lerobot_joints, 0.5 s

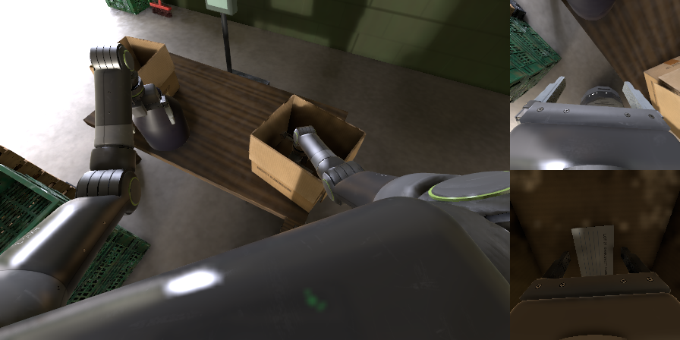R joints 29 15 38 17 -67 -42, 537 -349 31, 0 0 -100, 58 -82 0, 97. L joints 52 1 66 6 -114 13, 648 138 352, 3 0 -100, 0 -100 0, 110. Torso joints 595. Camera 120 -22 849, 48 -16 -86, -31 -95 0
{"right_j1.pos": 28.8, "right_j2.pos": 15.1, "right_j3.pos": 37.8, "right_j4.pos": 16.5, "right_j5.pos": -67.2, "right_j6.pos": -42.1, "right_grip.pos": 88, "left_j1.pos": 52.1, "left_j2.pos": 0.6, "left_j3.pos": 66.1, "left_j4.pos": 5.9, "left_j5.pos": -113.9, "left_j6.pos": 13.4, "left_grip.pos": 100, "t1.pos": 594.6}

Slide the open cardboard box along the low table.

{"right_j1.pos": 29.1, "right_j2.pos": 15.1, "right_j3.pos": 37.2, "right_j4.pos": 16.6, "right_j5.pos": -66.9, "right_j6.pos": -42.1, "right_grip.pos": 87, "left_j1.pos": 52.1, "left_j2.pos": 0.6, "left_j3.pos": 66.1, "left_j4.pos": 5.9, "left_j5.pos": -113.9, "left_j6.pos": 13.4, "left_grip.pos": 100, "t1.pos": 594.6}
